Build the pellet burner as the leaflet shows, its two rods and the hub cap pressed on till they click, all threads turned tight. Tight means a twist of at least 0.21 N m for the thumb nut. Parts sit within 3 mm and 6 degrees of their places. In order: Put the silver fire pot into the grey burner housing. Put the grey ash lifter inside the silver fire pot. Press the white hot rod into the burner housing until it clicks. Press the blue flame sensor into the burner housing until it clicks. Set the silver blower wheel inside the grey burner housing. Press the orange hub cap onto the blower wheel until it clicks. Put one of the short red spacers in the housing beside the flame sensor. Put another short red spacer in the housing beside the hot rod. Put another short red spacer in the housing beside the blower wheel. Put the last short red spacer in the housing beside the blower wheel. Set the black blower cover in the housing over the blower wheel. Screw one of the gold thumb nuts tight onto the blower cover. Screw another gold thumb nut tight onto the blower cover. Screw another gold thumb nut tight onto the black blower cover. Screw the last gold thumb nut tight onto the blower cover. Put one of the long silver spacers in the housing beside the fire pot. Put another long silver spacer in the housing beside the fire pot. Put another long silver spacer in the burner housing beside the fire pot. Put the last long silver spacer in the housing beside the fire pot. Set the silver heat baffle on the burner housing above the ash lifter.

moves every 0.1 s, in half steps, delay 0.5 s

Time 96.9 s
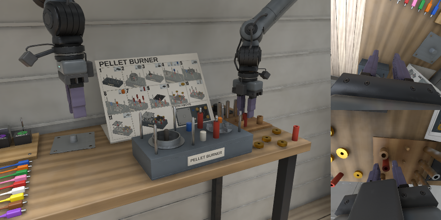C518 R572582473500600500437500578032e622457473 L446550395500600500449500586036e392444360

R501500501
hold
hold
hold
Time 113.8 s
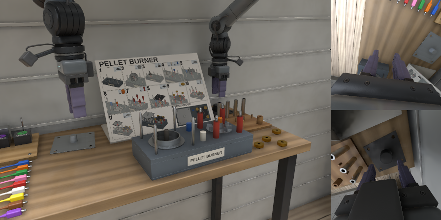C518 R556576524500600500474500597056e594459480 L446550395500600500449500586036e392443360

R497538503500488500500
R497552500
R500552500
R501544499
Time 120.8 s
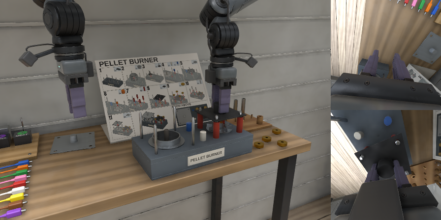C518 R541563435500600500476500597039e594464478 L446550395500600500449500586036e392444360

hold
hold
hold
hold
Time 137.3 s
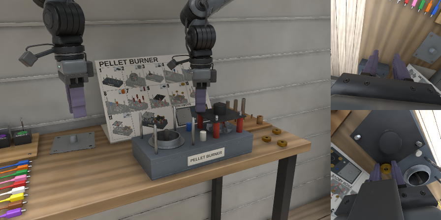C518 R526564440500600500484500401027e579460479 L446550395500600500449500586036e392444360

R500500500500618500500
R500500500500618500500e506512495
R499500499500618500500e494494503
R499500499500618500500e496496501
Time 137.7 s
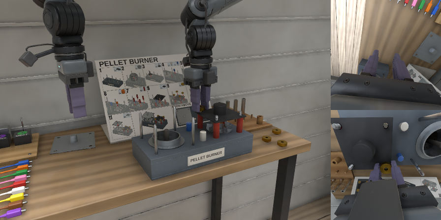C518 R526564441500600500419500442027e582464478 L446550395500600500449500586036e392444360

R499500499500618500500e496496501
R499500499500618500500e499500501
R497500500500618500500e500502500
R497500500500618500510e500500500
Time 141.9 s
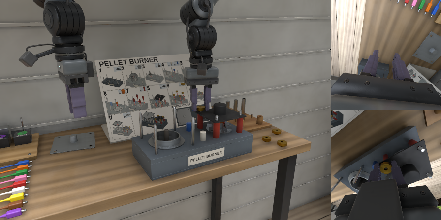C518 R526564440500600500600500510029e566444480 L446550395500600500449500586036e392444360

R500500500500618500500
R500500500500618500500
R500500500500618500500e519526493
R500500500500618500500
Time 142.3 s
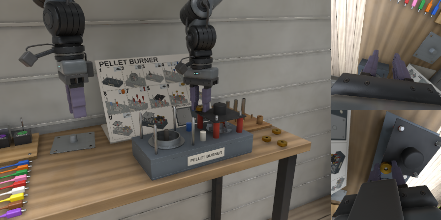C518 R526564440500600500575500433029e572452480 L446550395500600500449500586036e392444360

R500500500500618500500
R500500500500618500500
R500500500500618500500
R500500500500616500500
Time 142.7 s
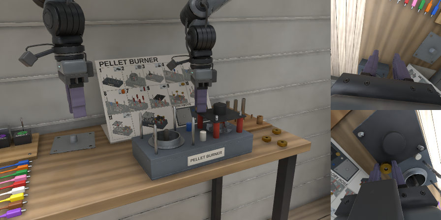C518 R526564440500600500495500400029e578459479 L446550395500600500449500586036e392444360

R500500500500618500500e509518492
R500500500500618500500e497500500
R500500500500618500500e497498500
R500500500500618500500e496496501
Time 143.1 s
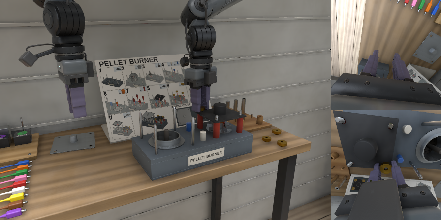C518 R526564440500600500418500442029e583465477 L446550395500600500449500586036e392444360

R500500500500618500500
R500500500500616500500e497500500
R499500501500618500500e497498500
R499500501500618500510e501502499
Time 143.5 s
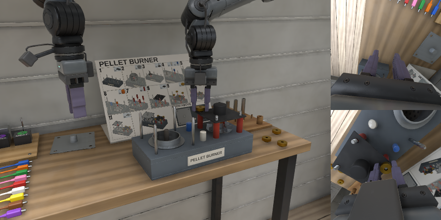C518 R526564440500600500404500528029e585469476 L446550395500600500449500586036e392444360

R497500500500618500508e501502499
R499500501500602500500e497494503
R500500500500518500500
R501500499500430500500e487478510
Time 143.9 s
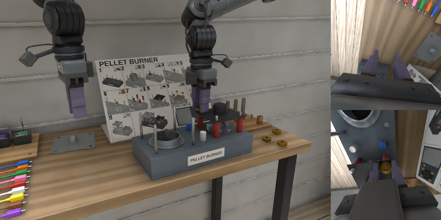C518 R526564440500600500452500588029e585469476 L446550395500600500449500586036e392444360

R500500497500390500500
R499500501500382500500
R500500500500382500500
R500500500500382500500
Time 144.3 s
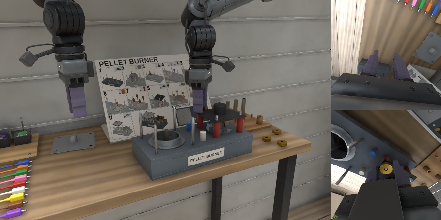C518 R526564441500600500544500590039e585469476 L446550395500600500449500586036e392444360

R500500500500382500500
R500500500500382500500
R500500500500382500500
R500500500500382500500e473466506
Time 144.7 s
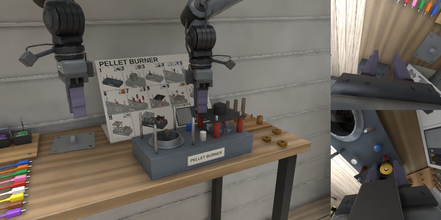C518 R526564440500600500477500597037e582464478 L446550395500600500449500586036e392444360

R500500500500382500500
R500498500500382500500
R500500500500384500500e469466502
R500500500500384500500
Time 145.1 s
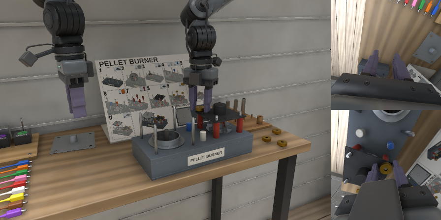C518 R526564440500600500415500552037e578459479 L446550395500600500449500586036e392444360

R500498500500382500500e489488500
R500500500500382500500e499500499
R501502499500382500500e506506500
R500500500500382500500e496498498
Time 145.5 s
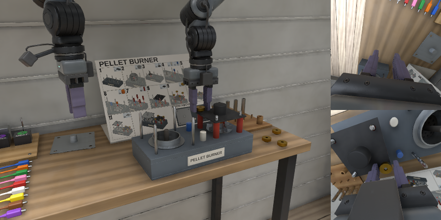C518 R526564440500600500411500455037e572452480 L446550396500600500449500586036e392444360

R500500500500384500500e500500500
R499498501500382500500e500498500
R500500500500382500500e500500500
R500500500500382500482e499496501
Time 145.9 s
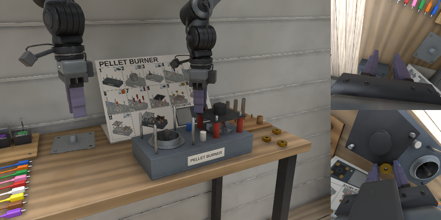C518 R526564440500600500479500402037e569448480 L446550395500600500449500586036e392444360

R500500500500384500500
R500500500500390500500
R499500501500432500500
R499500501500476500500
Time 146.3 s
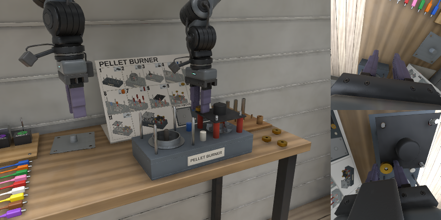C518 R526564440500600500554500416037e569448480 L446550395500600500449500586036e392444360

hold
hold
hold
hold
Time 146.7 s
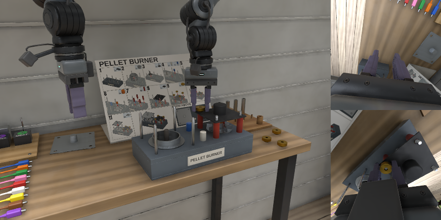C518 R526564440500600500600500499029e565445480 L446550395500600500449500586036e392444360

R499500501500550500500
R499500501500600500500e549552503
R499500501500616500500
R499500501500616500500
R499500501500614500500
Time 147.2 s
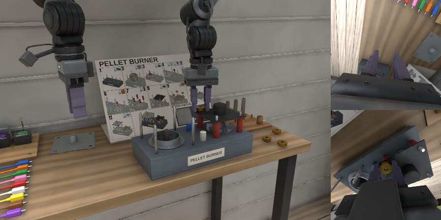C518 R526564440500600500600500510029e565444480 L446550395500600500449500586036e392444360

R499500501500614500500
R499500501500616500500
R500500500500616500500
R500500500500616500500
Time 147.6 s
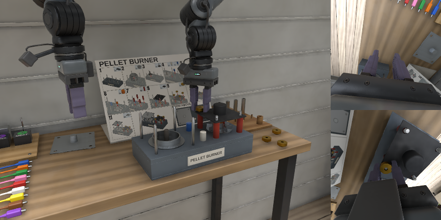C518 R526564440500600500588500452029e572452480 L446550395500600500449500586036e392444360

R500500500500616500500e513516496
R500500500500614500500
R500500500500616500500
R500500500500616500500
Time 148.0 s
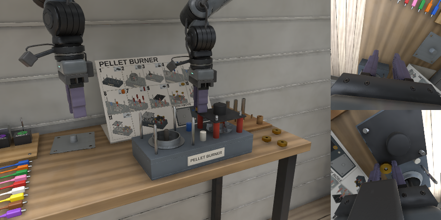C518 R526564440500600500509500400029e578459479 L446550395500600500449500586036e392444360

R500500500500616500500e513522490
R500500500500616500500
R500500500500616500500e506510495
R499500499500614500500e494492503
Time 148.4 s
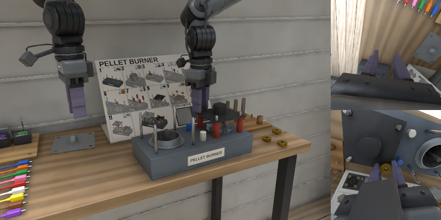C518 R526564441500600500429500430029e582464478 L446550395500600500449500586036e392444360

R499500499500614500500
R499500499500616500500e497500500
R499500499500616500500e496498501
R497500500500616500500e497500500
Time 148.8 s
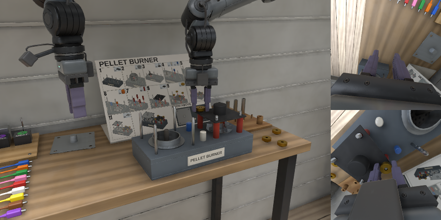C518 R526564441500600500401500511029e586470476 L446550395500600500449500586036e392444360

R497500500500616500500e500500500
R497500500500616500500e503506497
R497500500500616500500e499498501
R499500501500616500500
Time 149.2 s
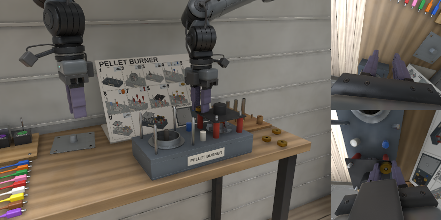C518 R526564441500600500445500583029e585469476 L446550395500600500449500586036e392444360

R499500501500608500500e510514493
R499500501501566501500
R499500501501524501500
hold
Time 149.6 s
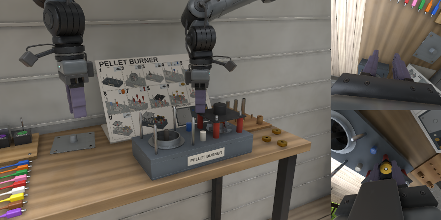C518 R526564440500600500519500598029e585470475 L446550396500600500449500586036e392444360

R499500501500500500500
hold
R499500501500498500510
R499500501500498500508
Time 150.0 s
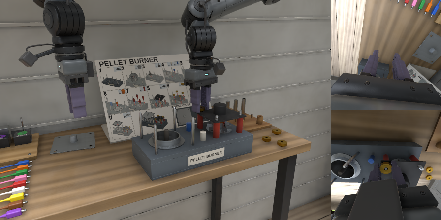C518 R526564440500600500580500560029e586471475 L446550395500600500449500586036e392444360

hold
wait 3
R500500500500492500500
R500500500500452500500
R500500500500408500500
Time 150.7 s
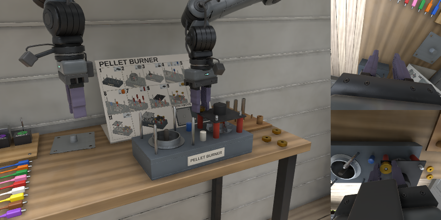C518 R526564440500600500580500560034e587472474 L446550395500600500449500586036e392444360

R500500500500388500500e484474512
R500500500500384500500
R500500500500384500500e481470512
R501500499500386500500
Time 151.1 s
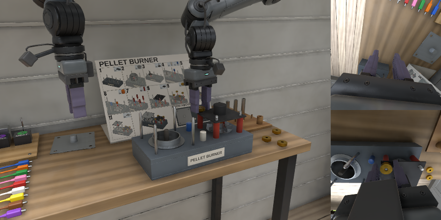C518 R526564441500600500578500562037e586472475 L446550395500600500449500586036e392444360

R500500500500386500500
R500500500500384500500e477470508
R500500500500384500500
R500498500500384500500
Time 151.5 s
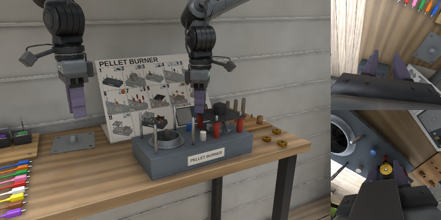C518 R526564441500600500523500597037e584467477 L446550395500600500449500586036e392444360

R500500500500386500500e476470506
R500500500500386500500
R499498501500386500500
R500498500500384500500e482480501
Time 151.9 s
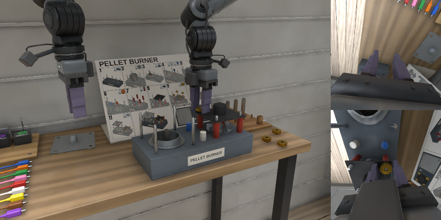C518 R526565440500600500440500580037e579461479 L446550395500600500449500586036e392444360

R500500500500384500500e486486500
R500502500500384500500e494494500
R499500501500384500500e499496501
R501500499500386500500e504502502
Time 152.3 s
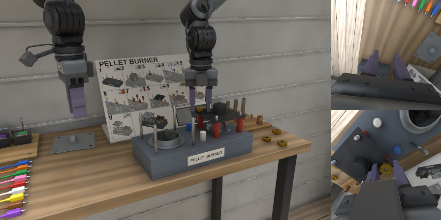C518 R526565441500600500400500493037e574454480 L446550395500600500449500586036e392444360

R501500499500386500500e500500500
R500500500500384500500e500500500
R499500501500384500500e500500500
R500500500500384500500e501498501
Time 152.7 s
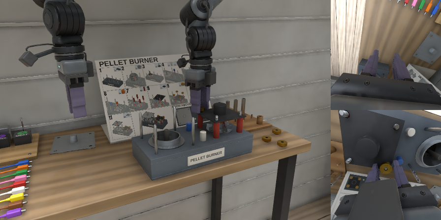C518 R526564441500600500442500418037e571451480 L446550395500600500449500586036e392444360

R500500500500384500500e503502500
R500500500500386500482e497496500
R500500500500386500500
R500500500500392500500
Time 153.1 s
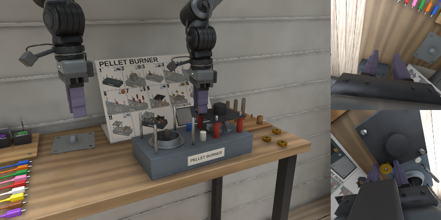C518 R526564440500600500526500403037e571451480 L446550395500600500449500586036e392444360

R500500500500432500500
hold
hold
R499498501500500500500
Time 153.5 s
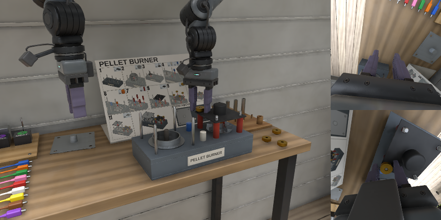C518 R526564440500600500591500458037e570450480 L446550395500600500449500586036e392444360

hold
hold
hold
R500498500500548500500
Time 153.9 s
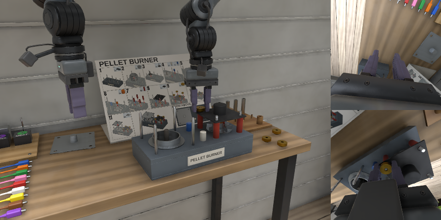C518 R526565440500600500600500509029e567446480 L446550395500600500449500586036e392444360

R500498500500594500500
R499498501500610500500
R499498501500610500500
R499498501500610500500
R499498501500612500500
R499498501500612500500
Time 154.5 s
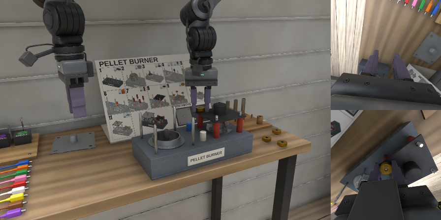C518 R526565440500600500599500484029e568448480 L446550395500600500449500586036e392444360

R499498501501612501500
R499498501501612501500e520524495
R499500501500610500500
R499500501500610500500
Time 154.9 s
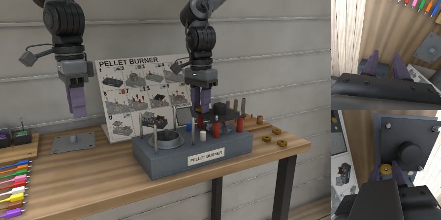C518 R526565440500600500563500422029e574455480 L446550395500600500449500586036e392444360

R499500501501612501500
R499500501501612501500
R499500501500610500500e514520492
R499500501500610500500
